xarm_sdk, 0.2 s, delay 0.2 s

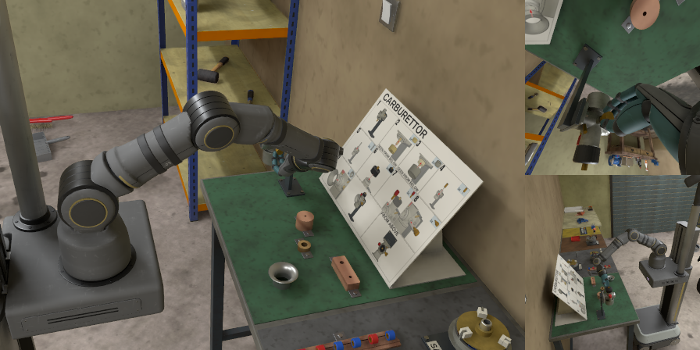R 526 254 159, 0 100 0, -37 0 -93, 10, tips 13 28 104, 20 50 106, 5 51 105. Base. Camera 89 -865 903, 27 78 -56, 95 -29 6
arm.set_servo_cartesian([525.6, 254.3, 158.9, -89.8, 21.9, 0.0])
arm.set_gripper_position(106)
arm.move_thumb(12.8, 28.0, 104.1)
arm.move_index(20.2, 50.0, 105.5)
arm.move_middle(5.4, 51.3, 105.3)
base.move(0.0, 0.0, 0.0)

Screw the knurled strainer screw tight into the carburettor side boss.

arm.set_servo_cartesian([524.7, 253.5, 158.5, -90.4, 54.1, 0.0])
arm.set_gripper_position(0)
arm.move_thumb(13.2, 40.6, 100.4)
arm.move_index(18.7, 41.0, 102.7)
arm.move_middle(5.2, 44.1, 102.1)
